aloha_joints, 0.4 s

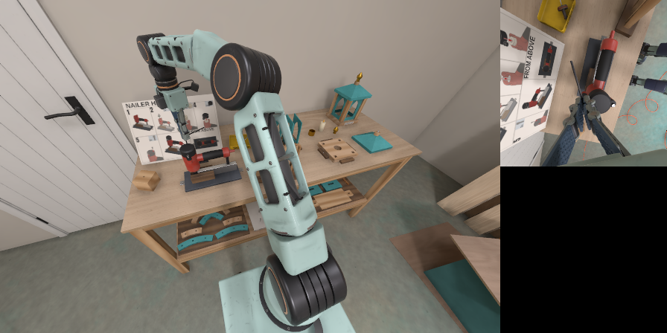R joints -3 39 31 61 -19 84 -88, 591 196 231, 0 0 -100, -88 -47 0, 3. Torso joints 281. Base. Camera -3 111 618, 66 -20 -72, -30 -96 0
[-0.053, 0.689, 0.537, 1.065, -0.334, 1.465, -1.543, 0.02, 0.281, 0.000, 0.000, 0.000]

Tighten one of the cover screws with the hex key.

[0.020, 0.736, 0.710, 1.051, -0.454, 1.496, -2.422, 0.00, 0.281, 0.000, 0.000, 0.000]
